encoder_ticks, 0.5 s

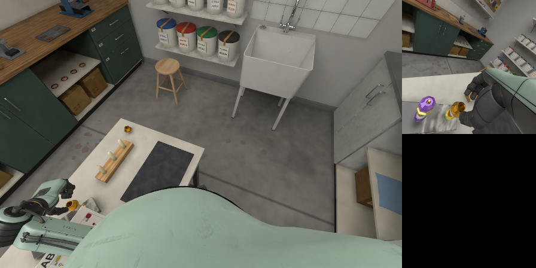R joints -61 16 108 -33 -103 49, 425 410 176, 0 1 -100, 100 -4 0, 42, tips 19 26 148, 31 87 150, 8 87 150, -14 48 80. Torso joints 766. Base. Camera 97 -23 878, 53 -18 -83, -32 -95 0
1357,2230,3282,1668,879,2608,42,19,26,148,31,87,150,8,87,150,-14,48,80,766,0,0,2048

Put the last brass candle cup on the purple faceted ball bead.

1474,2233,3316,1714,891,2498,42,19,26,148,31,86,150,8,86,150,-14,48,80,766,0,0,2048
